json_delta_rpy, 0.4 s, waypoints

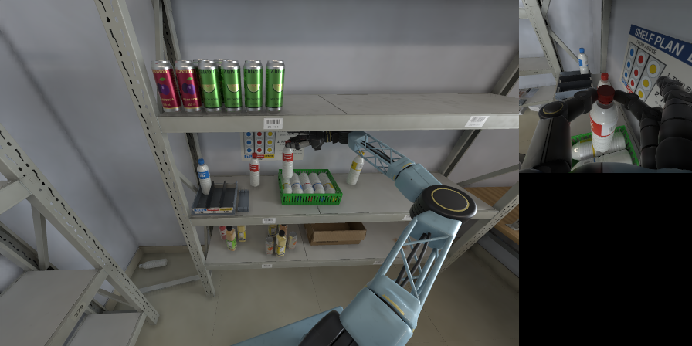R 836 -216 1248, 47 83 -29, 87 -49 1, 22, tips 0 -24 175, 30 95 176, 0 22 177, -30 103 174. Base. Head -15 34. Camera 26 179 1651, 80 -22 -56, -27 -96 0

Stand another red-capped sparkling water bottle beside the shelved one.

{"arm": {"position": {"x": -56.5, "y": 83.8, "z": 4.9}, "rotation": {"roll": 3.0, "pitch": -1.2, "yaw": -9.2}, "grip": 0.05, "thumb": {"thumb_x": 0.0, "thumb_y": 28.7, "thumb_z": -13.6}, "index": {"index_x": 0.0, "index_y": -0.1, "index_z": 0.1}, "middle": {"middle_x": 0.0, "middle_y": -43.0, "middle_z": -23.6}, "ring": {"ring_x": 0.0, "ring_y": 5.3, "ring_z": -3.6}}}
